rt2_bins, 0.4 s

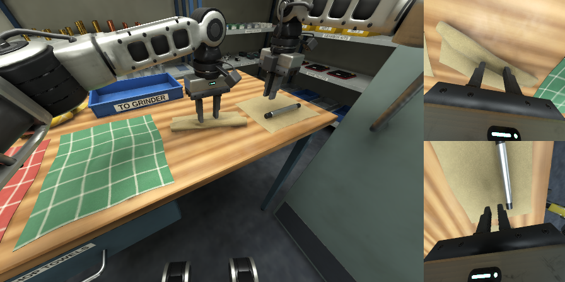R 558 -216 917, 0 0 -100, -91 -41 0, 15. L 488 -11 884, 1 1 -100, -41 91 0, 40. Base. Head -3 43. Camera 122 -4 1120, 73 -4 -68, -5 -100 0

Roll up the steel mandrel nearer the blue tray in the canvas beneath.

0 128 128 128 128 128 128 220 137 129 128 128 128 128 163 128 128 128 128 128
